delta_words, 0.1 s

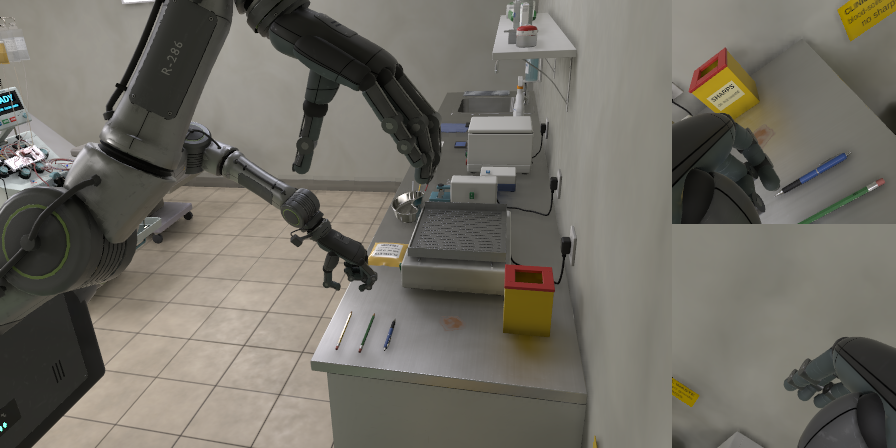R 15 180 577, 0 100 0, 96 0 -27, 114, tips 18 -13 147, 25 124 148, 5 125 149, -15 125 145, -33 123 122. L -17 719 1231, 0 100 0, -98 0 20, 27, tips 19 -25 128, 20 -87 129, 7 -52 88, -11 -48 79, -25 -46 71. Camera 1747, -3 40 92, 100 7 0

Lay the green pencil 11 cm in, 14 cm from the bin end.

done
